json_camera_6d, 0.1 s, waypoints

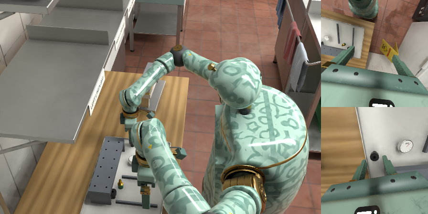R -123 120 1603, -2 75 66, 1 66 -75, 46. L -32 228 1059, -2 76 66, -11 65 -75, 110. Base. Camera 1221, 2 -75 -66
{"right": {"position": [-0.123, 0.120, 1.603], "rotation": [1.000, 0.006, 0.024, 0.014, 0.659, -0.752], "gripper": 0.046}, "left": {"position": [-0.032, 0.228, 1.059], "rotation": [0.994, 0.083, -0.072, -0.109, 0.650, -0.752], "gripper": 0.110}, "base": [0.000, 0.000, 0.000]}

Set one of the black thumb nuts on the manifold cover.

{"right": {"position": [-0.124, 0.136, 1.618], "rotation": [0.999, -0.003, 0.033, 0.027, 0.661, -0.750], "gripper": 0.046}, "left": {"position": [-0.032, 0.228, 1.059], "rotation": [0.994, 0.084, -0.072, -0.110, 0.654, -0.748], "gripper": 0.110}, "base": [0.000, 0.000, 0.000]}
